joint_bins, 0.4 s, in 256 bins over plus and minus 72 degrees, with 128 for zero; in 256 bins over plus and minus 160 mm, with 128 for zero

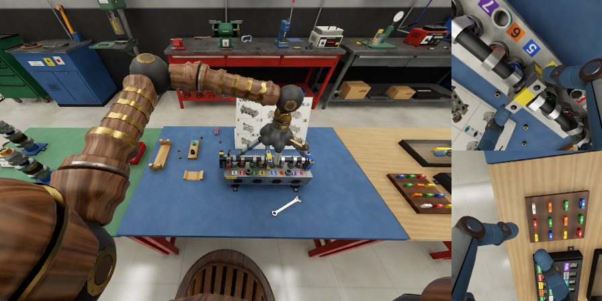R joints 93 107 -95 83 107 -87 31, 500 -796 257, 0 0 -100, 74 -67 0, 39, tips 0 -29 179, 145 0 158, 0 29 178, -140 0 163. L joints 14 101 -97 104 99 -81 98, 570 -107 168, 1 0 -100, -99 -16 -1, 68, tips 0 42 178, 146 0 158, 0 -46 179, -141 0 162. Torso joints 270. Base. Head 10 48. Camera 113 9 692, 65 12 -75, 18 -98 0

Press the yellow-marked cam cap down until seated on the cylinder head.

128 128 128 128 128 128 128 51 128 128 128 128 128 128 128 128 128 128 128 128 128 128 128 128 128 128 128 85 128 128 128 128 128 128 128 128 128 128 128 128 128 128 128 128 128 128
